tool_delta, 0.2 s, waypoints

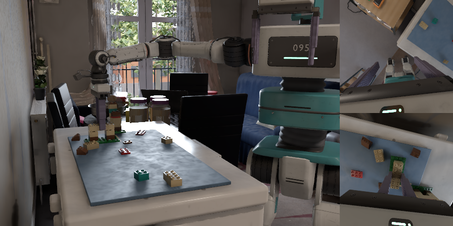R -266 296 1300, 0 100 0, -40 0 92, 31. L 294 31 910, 0 100 0, -88 0 47, 128. Base. Camera 371, 0 19 98, 100 0 0

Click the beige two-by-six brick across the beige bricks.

R500500513500499500491 L501501500500500500500 B500500500
